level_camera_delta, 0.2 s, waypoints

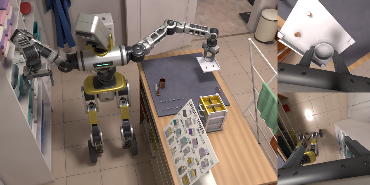R -509 1090 1084, 0 100 0, -98 0 -20, 110. L 480 1373 1620, 0 100 1, -66 0 75, 50. Base. Camera 1547, -1 73 69, 100 1 0

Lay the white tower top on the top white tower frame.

R500500500500500500500 L496480450499500500490 B500500500
